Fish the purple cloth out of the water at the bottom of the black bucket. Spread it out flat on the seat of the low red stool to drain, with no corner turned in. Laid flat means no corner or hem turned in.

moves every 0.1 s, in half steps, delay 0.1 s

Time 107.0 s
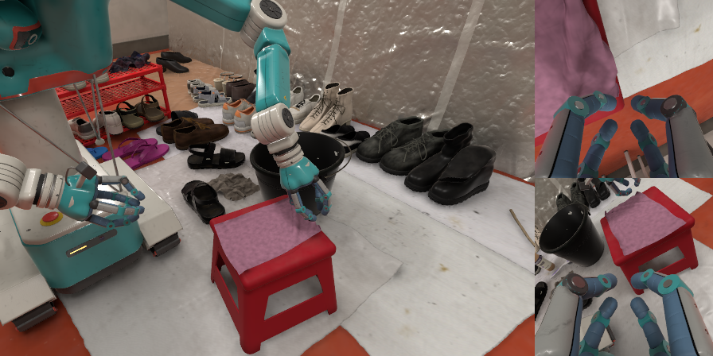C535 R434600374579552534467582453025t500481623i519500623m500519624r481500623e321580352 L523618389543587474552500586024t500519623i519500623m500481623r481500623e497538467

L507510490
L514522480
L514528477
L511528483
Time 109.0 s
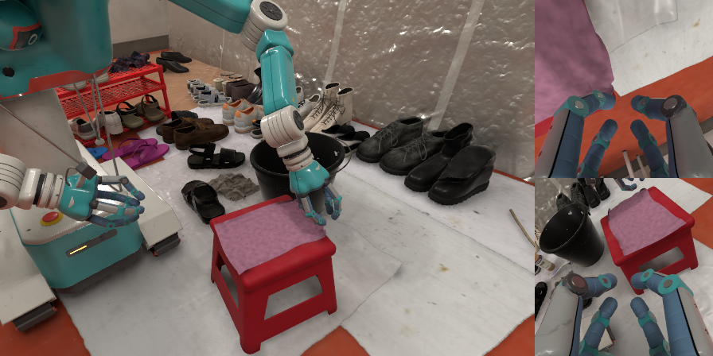C535 R434600374579552534467582453025t500481623i519500623m500519624r481500623e321580352 L527618386543587474552500586024t500519623i520500624m500481623r481500623e497538464

L477468588i499500500e508444574
L477470588
L477470588
L477468588
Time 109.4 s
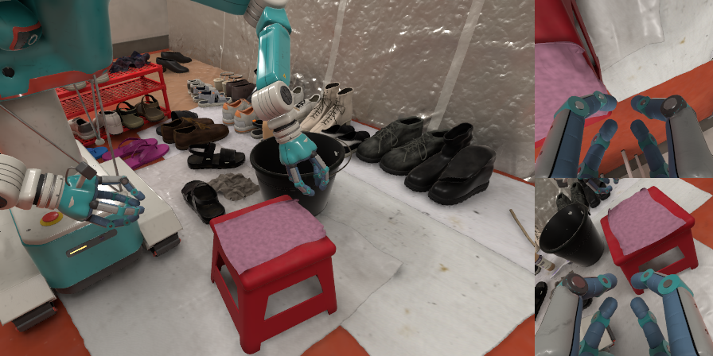C535 R434601374578552534467582453025t500481623i519500623m500519624r481500623e321580352 L523611405543587474552500586024t500519623i519500623m500481623r481500623e498527481

L478468589
L478470586
L481474572
L485482554
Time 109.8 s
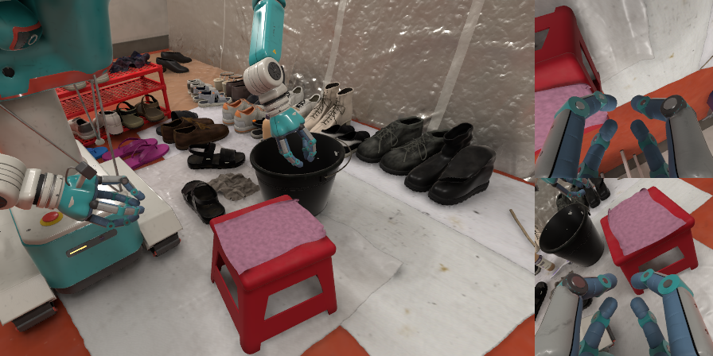C535 R434600374579552534467582453025t500481623i519500623m500519624r481500623e321580352 L518604424543587474552500586024t500519623i519500623m500481623r481500623e496512494

L493492530
L499498510
hold
hold
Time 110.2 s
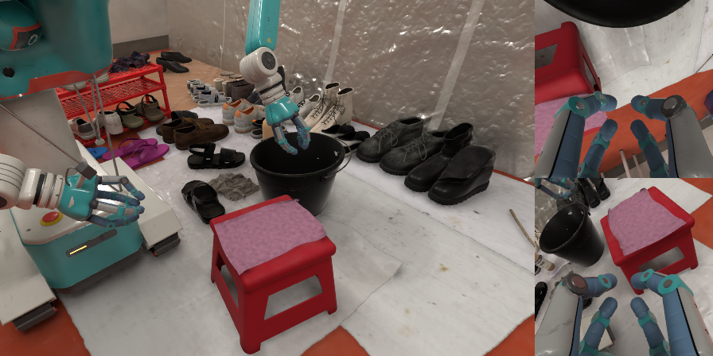C535 R434600374579552534467582453025t500481623i519500623m500519624r481500623e321580352 L516601431543587474552500586024t500519623i519500623m500481623r481500623e495505497

L497510483501500496500
L492522463503502492500
L488536445504502487500
L485542431504500484500
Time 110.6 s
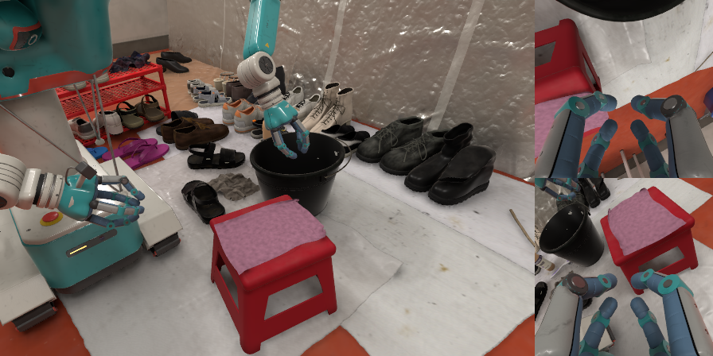C535 R434600374578552534467582453025t500481623i519500623m500519624r481500623e321580352 L515604427545586475552498585024t500519623i519500623m500481623r481500623e495511496

L482544425506500483500
L484540426506502483500
L486534438504502484500e492572441
L488526453503500489500
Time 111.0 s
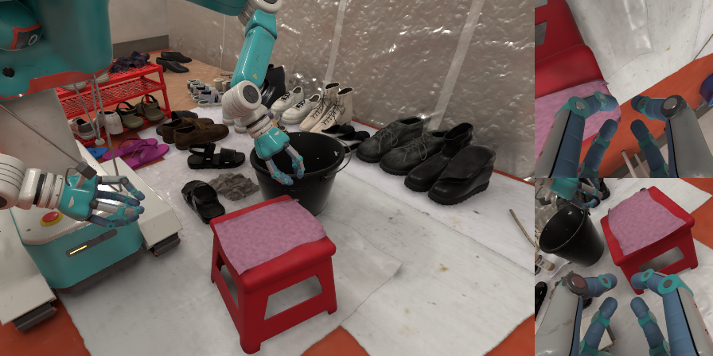C535 R434600374578552534467582453025t500481623i519500623m500519624r481500623e321580352 L511613410556580478552487584024t500519623i519500623m500481623r481500623e494536482

L493514476
hold
hold
hold
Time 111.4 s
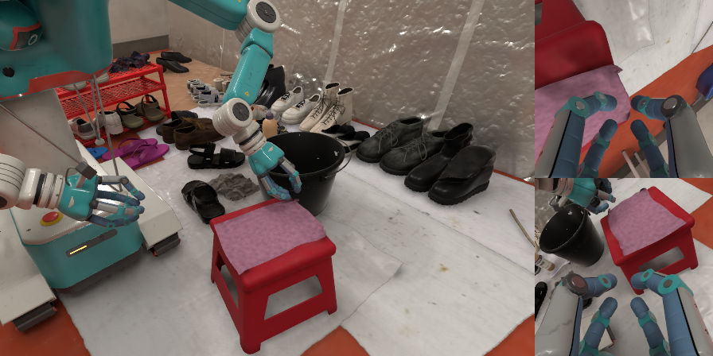C535 R434600374579552534467582453025t500481623i519500623m500519624r481500623e321580352 L510616405559578479551484584024t500519623i519500623m500481623r481500623e493540479

L503502500503506506500t500509500i509500500m500491500r491500500
L506504497504512513500t500511500i511500500m500489500r490500500
L509506497507516518500
L509508497507520524500t500504500
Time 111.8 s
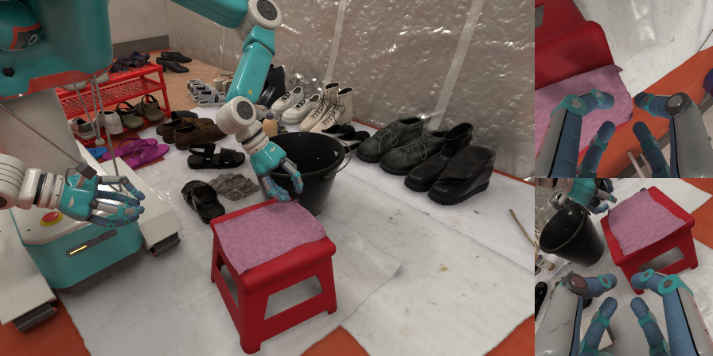C535 R434600374579552534467582453025t500481623i519500623m500519624r481500623e321580352 L511617405553582477557485581040t500528623i526500623m500474623r474500623e495536479

L511506494508522526500
L510508493508522526500
L510508493508522526500
L510508496508522526500
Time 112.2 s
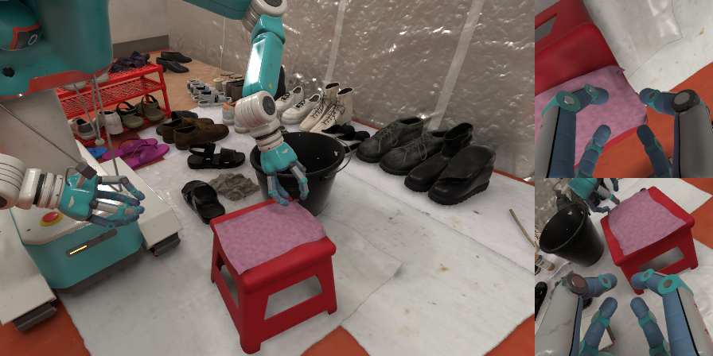C535 R434600374579552534467582453025t500481623i519500623m500519624r481500623e321580352 L512618404535591476570491571046t500530623i530500623m500470623r471500623e498531478

L510506496508522526500
L510508493508522526500
L510508493508522526500
L510508493508522526500
